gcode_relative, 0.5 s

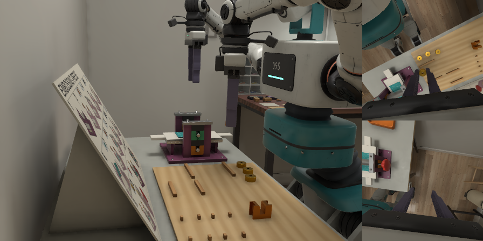R 314 -326 991, 0 1 -100, 1 -100 -1, 60. L 316 124 932, 0 -1 -100, 30 95 -1, 24. Base. Camera 602 976 1122, -18 -96 -21, -98 18 2

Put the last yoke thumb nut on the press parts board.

T2 G91 G1 X-17.0 Y99.0 Z-54.0 A0.1 B0.0 C-44.0 S0.0
